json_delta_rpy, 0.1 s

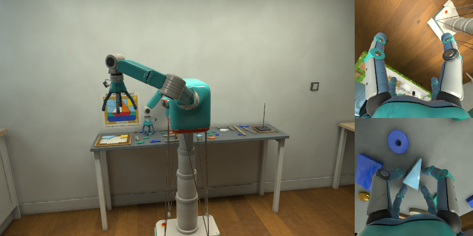R 251 -590 19, -2 0 -100, 22 98 0, 49, tips 0 -31 123, 31 0 123, 0 31 124, -31 0 123. L 389 428 485, 0 0 -100, 0 -100 0, 126, tips 0 73 123, 73 0 123, 0 -73 123, -73 0 123. Base. Camera 269 1600 738, -12 -96 -26, -99 13 -2

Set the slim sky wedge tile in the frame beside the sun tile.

{"right": {"position": {"x": -0.2, "y": -0.1, "z": -1.8}}}
